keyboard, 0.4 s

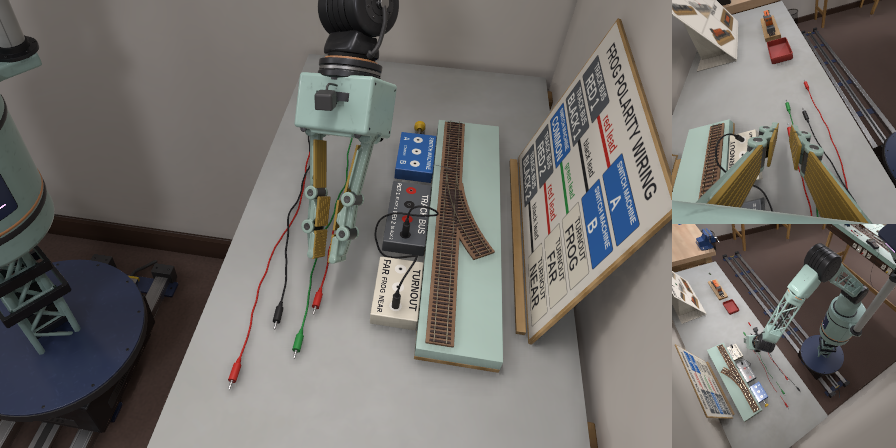R -9 638 562, -12 78 -62, -86 23 46, 24. Base. Camera 1595, 0 73 69, 100 0 0

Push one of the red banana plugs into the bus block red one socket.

> a8 f22 s12 k8 q8 j11
